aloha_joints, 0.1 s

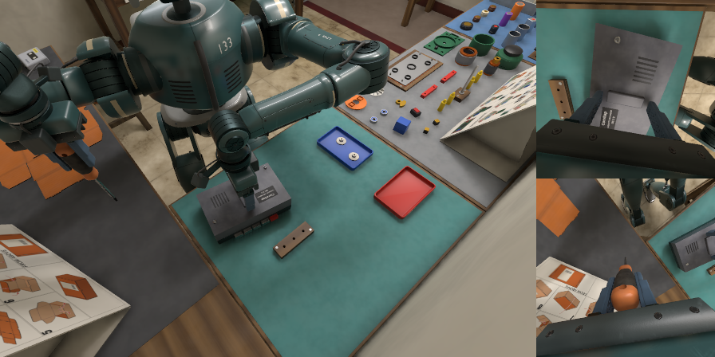R joints 132 71 -90 121 -55 115 -110, 292 -296 249, -2 0 -100, 19 98 0, 32. L joints 102 13 -95 103 -79 86 3, 377 -18 75, 0 0 -100, -100 -7 0, 77. Torso joints 264. Base. Camera 756 -77 676, -53 18 -83, 39 92 -5
[1.782, 0.235, -1.651, 1.795, -1.375, 1.495, 0.047, 0.70, 2.295, 1.232, -1.567, 2.112, -0.953, 2.014, -1.920, 0.29, 0.264, 0.000, 0.000, 0.000]

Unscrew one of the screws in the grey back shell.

[1.810, 0.288, -1.625, 1.861, -1.345, 1.518, 0.063, 0.34, 2.313, 1.232, -1.582, 2.114, -0.954, 2.009, -1.521, 0.00, 0.264, 0.000, 0.000, 0.000]
